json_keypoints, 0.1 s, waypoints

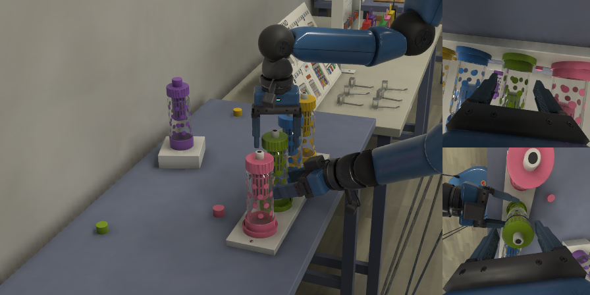R 416 71 178, 0 -1 -100, 94 34 0, 76. L 394 76 74, 89 -18 -43, 20 98 0, 76. Base. Camera 2 1284 793, 37 -82 -44, -92 -39 -4
{"right": {"points": [416.2, 71.7, 298.0, 371.4, 54.8, 178.0, 461.6, 87.2, 178.0]}, "left": {"points": [287.7, 97.6, 125.8, 403.5, 123.5, 74.3, 384.6, 29.0, 74.5]}, "base": [0.0, 0.0, 0.000]}

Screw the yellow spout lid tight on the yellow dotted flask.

{"right": {"points": [416.0, 72.5, 300.8, 382.5, 38.3, 180.7, 450.6, 105.8, 180.8]}, "left": {"points": [245.5, 104.4, 129.4, 361.0, 131.7, 78.1, 343.2, 37.0, 78.2]}, "base": [0.5, 0.6, 0.001]}
